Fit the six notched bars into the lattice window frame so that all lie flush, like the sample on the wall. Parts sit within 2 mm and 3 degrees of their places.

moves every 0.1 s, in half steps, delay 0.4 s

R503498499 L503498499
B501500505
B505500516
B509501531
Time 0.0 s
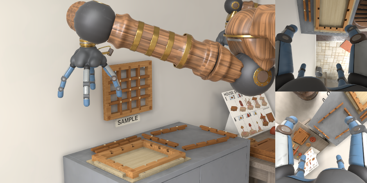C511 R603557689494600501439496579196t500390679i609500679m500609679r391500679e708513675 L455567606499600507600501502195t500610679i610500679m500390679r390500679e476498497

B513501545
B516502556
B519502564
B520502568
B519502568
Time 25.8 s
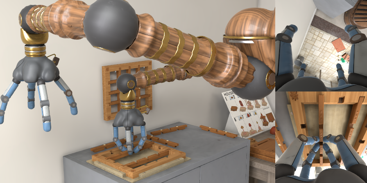C511 R491633635504600499496500400020t500480678i520500678m501519678r480499678e583552680 L426566531496600506590501544195t500610679i610500679m500390679r390500679e491498442

R504500500t500504498i496497498r504503499
R504504500t500505498i495497498m496495498r505504499
R502508501501500498500t500505497i494496497r506504498
R502506501
Rm496494497
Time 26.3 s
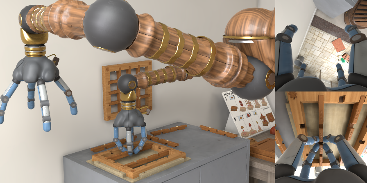C511 R491634635502600499496499400020t500480678i520500678m500519678r480499678e584552681 L425567531496600506590501544195t500610679i610500679m500390679r390500679e491498442

hold
hold
Rt500503498i496497498m497496498r504503498
R503502499t500501500i499499500m499499500r501501500
Rt500499500i501500500m500501500r499500500
R504500500t500499500i502500500m500502500r498500500
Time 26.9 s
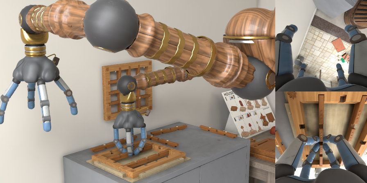C511 R491635635503600499496499400020t500480678i520500678m501519678r481499678e583553680 L426566531496600506590501544195t500610679i610500679m500390679r390500679e491498442

R504498500t500498500m499502500r498501500
R503494499t500497500i503499500m499503500r497501500
R502480501t500493500i506499500m499507500r492501500
R508468502501500503500i506499500
R530460499503500511500m500505500e528474528
R555456497505500521500t500499501i503500501e557478547
R580462503507500526500e582490558
R592472509507500530500e598492559
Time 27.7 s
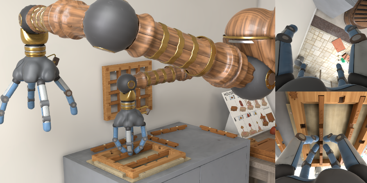C511 R491632635503600499496499400031t500474678i525500678m500525678r475499678e583552681 L425567531496600506590501544195t500610679i610500679m500390679r390500679e491498442

R599480522509500530500
R602484534510500525500
R599488549510500521500
R591490563511502514500e615494534
R581492578508506506500e606484525
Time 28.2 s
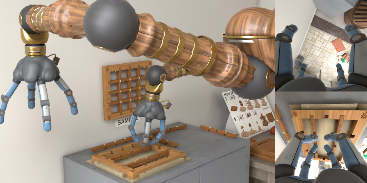C511 R509623637480598506496506400037t500472679i529500679m500528678r471500679e602547694 L426566531496600506590501544195t500610679i610500679m500390679r390500679e491498442

R567494588507508499500e595478520
R555496598505508494500e579474512
R543498603503508490500
R531498606501508489500
R520498609497508487500
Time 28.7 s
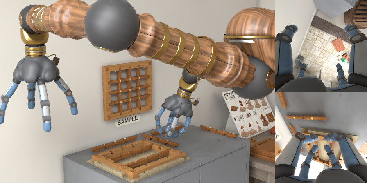C511 R533620654466592516491514401037t500472679i529500679m500528678r471500679e636545706 L426566531496600506590501544195t500610679i610500679m500390679r390500679e490498442

R512500612494508486500
R505502613492508485500e506482501
R498502614490508484500
R490504612488508485500
R487508599489508486500
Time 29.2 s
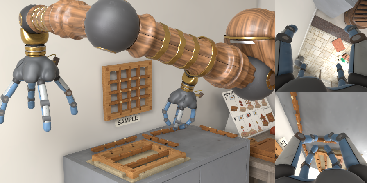C511 R543620683476595518486515402037t500472679i529500679m500528678r471500679e655539707 L426566531496600506590501544195t500610679i610500679m500390679r390500679e490498442

R486508583490508488500
R488510563491506491500
R491512545495504493500e459508497
R495514527497502496500e470502498
R499514511e483508498
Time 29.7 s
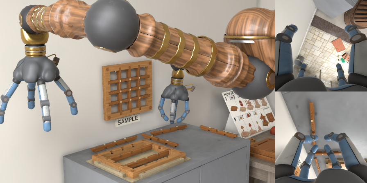C511 R541622713492599508480506402037t500472679i529500679m500528678r471500679e652538707 L426566531496600506590501544195t500610679i610500679m500390679r390500679e490498442

R504510502
R503504499
R503504499
hold
hold
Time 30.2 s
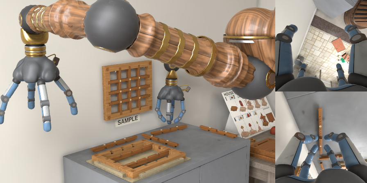C511 R539625722496600503478502402037t500472679i529500679m500528678r471500679e645540707 L425566531496600506590501544195t500610679i610500679m500390679r390500679e491498442

hold
R503506499
R502514501
R501524503
R500528504500498500500
R499528502
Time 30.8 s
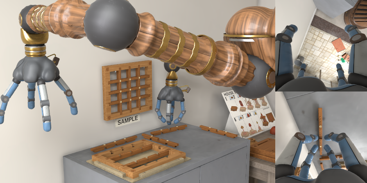C511 R539626722496600504478503402037t500472679i529500679m500528678r471500679e645540707 L426566531496600506590501544195t500610679i610500679m500390679r390500679e490498442

R500524500
R502518501
R502514501
R503510499
R503508499e491500500
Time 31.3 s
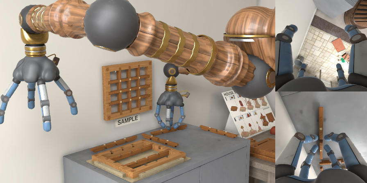C511 R539633722496600503479503402037t500472679i529500679m500528678r471500679e644545707 L426566531496600506590501544195t500610679i610500679m500390679r390500679e490497442

hold
R501500498
hold
hold
hold
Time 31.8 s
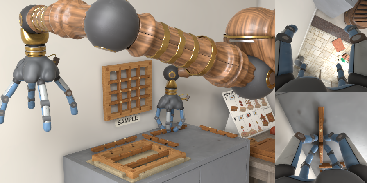C511 R538637723496600504479503402037t500472679i529500679m500528678r471500679e643546706 L426566531496600506590501544195t500610679i610500679m500390679r390500679e490498442

R502500501t500505500i495500500m500496500r505500500
hold
Rt500506500i494500500m500496500
Rt500506500i494500500m500496500r505500500
Rt500505500i494500500m500496500r505500500
Ri494500499m500496500r505500500
Rt500500499i499500499m500495500r505500500
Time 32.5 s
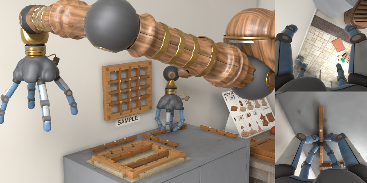C511 R538637723496600504479503402031t500475679i526500679m500526679r474500679e643546706 L426566531496600506590501544195t500610679i610500679m500390679r390500679e491498442

Rm499500500r503500500
Rt500505498i493499497m499496498r504501498
Rt500508497i489499496m499493496r507501496
R504488500
R505472498
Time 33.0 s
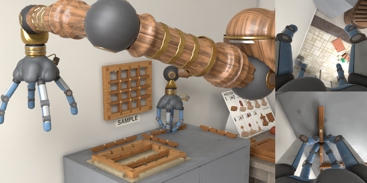C511 R538637723496600504479503402022t500479679i521501680m501521679r480499680e643546706 L426566531496600506590501544195t500610679i610500679m500390679r390500679e491498442

R506454488502500501500i491496496r506502497
R510442471504500505500
R519440447507500508500e534468504
R526446414511500513500e547464504
R528458393514500516500
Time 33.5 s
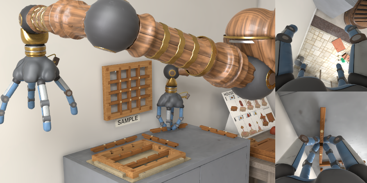C511 R539635723496600504479503402019t500482679i519502680m501520678r482499678e644545707 L426566531496600506590501544195t500610679i610500679m500390679r390500679e491498442

R526470385512500515500i491495496r505503497
R518474383508500515500
R512484380505500516500
R505486381503502515500e485510499 Le495500506
R499488380499506515500i491494495m498494497r505504497e469516500 Le495500504
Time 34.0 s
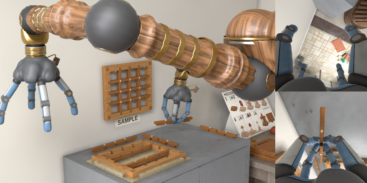C511 R543620704487598514478511403019t500482679i519502680m501520678r482499678e655536707 L426567531496600506590501544195t500610679i610500679m500390679r390500679e491499442

R490490380492514516500e455530499
R482492383486524515500e437546495
R470494388480532512500e418554489
R457496395475540510500e406552485
R447500405472546506500
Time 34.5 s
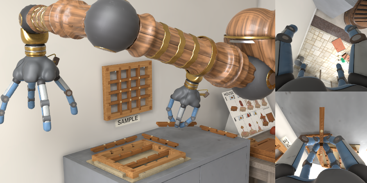C511 R544615672472594520474513404019t500482679i519502680m501520678r482499678e655538707 L426566531496600506590501544195t500610679i610500679m500390679r390500679e490498442

R440500420473548500500
R437504434473550495500
R436506449475552492500
R436508463480552487500e409522458
R436510472483550485500e409512453
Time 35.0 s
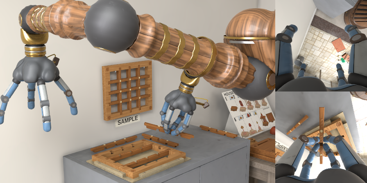C511 R533614641467594513443491419018t500482679i519502679m501520678r482499678e631551704 L426567531496600506590501544195t500610679i610500679m500390679r390500679e490498442

R436512480486550484500e416512452
R436516489489552483500t501504498m497494497r504504498
R444520496491548482500
R458524499494540486500
R473528500497530492500
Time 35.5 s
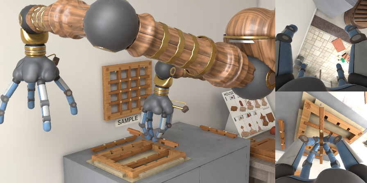C511 R515616628483598505410486459018t500482679i519502679m501520678r482499678e604560693 L426566531496600506590501544195t500610679i610500679m500390679r390500679e490498442

R487530503500518496500
R497528501
R502522501e497506496
R503514499501500503500
R503506499
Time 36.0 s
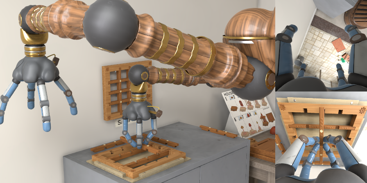C511 R501624626501600501400501502019t500482679i519502679m501520678r482499678e588564682 L425567531496600506590501544195t500610679i610500679m500390679r390500679e491498442

hold
R504498502500500500500
hold
Rt501505498m496494497
R503498499
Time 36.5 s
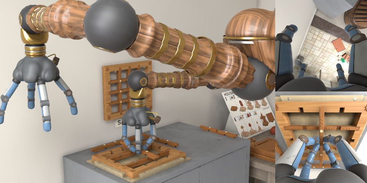C511 R500629626501600502400500504019t500482679i519502679m501520678r482499678e588566681 L426566531496600506590501544195t500610679i610500679m500390679r390500679e491498442

hold
hold
hold
hold
R504500500498500499500
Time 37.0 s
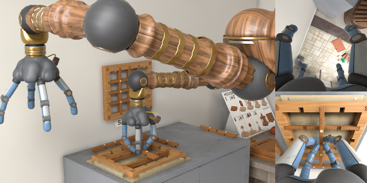C511 R500629626501600502400501504019t500482679i519502679m501520678r481499678e588566681 L426566531496600506590501544195t500610679i610500679m500390679r390500679e491498442

R503500499496498498500
R503500499496498500500
R503502499496498500500
R504504502496498498500
R502506501497500496500
R502508501496500495500
R503508499
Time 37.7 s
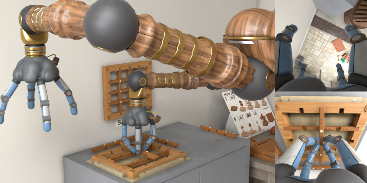C511 R500629626501600499400501503019t500482679i519502679m501520678r481499678e588567681 L426566531496600506590501544195t500610679i610500679m500390679r390500679e491498442

R503508499
R504506500
R506504501500502500500
R506502501500504500500
R504500500500506500500
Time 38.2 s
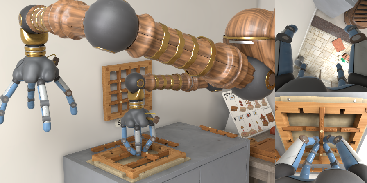C511 R500631626504600496400504502019t500482679i519502679m501520678r481499678e588568680 L425567531496600506590501544195t500610679i610500679m500390679r390500679e491498442

R504502500
R504504500501500503500
R504504502504496505500
R504502502504496505500
R503500499503498504500
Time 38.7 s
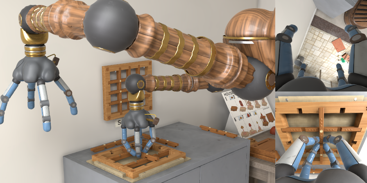C511 R500632626504600496400504505019t500482679i519502679m501520678r481500678e589569680 L425567531496600506590501544195t500610679i610500679m500390679r390500679e491498442

R501500498
R499500497502500501500
R499500497
R501500498
R503502499
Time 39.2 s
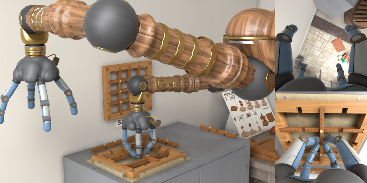C511 R500634626501600498400501503019t500482679i519502679m501520678r481499678e589570680 L426566531496600506590501544195t500610679i610500679m500390679r390500679e491498442

R504504500
R504506502498500499500
R504504502
hold
hold
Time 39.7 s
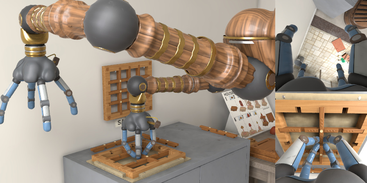C511 R500634626501600499400501503019t500482679i519502679m501520678r481499678e589570680 L426566531496600506590501544195t500610679i610500679m500390679r390500679e491498442

R504502500t501503498i494496497m497496498r503503499
Rt500501500i499499500m499499500r501501500
Rt500499500i501500500m500501500r499500500
R502500501t500498500i502499500m500501500r498500500
R502498501t500498500i502499500m499502500r497500500
R504494500t500497500i503499500m499503500r497500500
R504482500t500492500i508499500m499508500r493501500e496486503
R506468505501500503500t500491499i508498499m499509500r493501500
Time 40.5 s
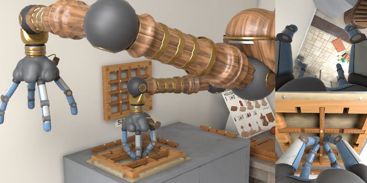C511 R500635626502600498400502503021t500481679i520503680m502521678r481499678e589570680 L426566531496600506590501544195t500610679i610500679m500390679r390500679e491498442

R522458518502500510500t500494500i506499500m499506501
R543456534504500518500t500498500i502499500m500501501r497500501
R565460554509502527500e595498560
R581470569511502531500m500499500e620502564
R588480574511502526500e625508553
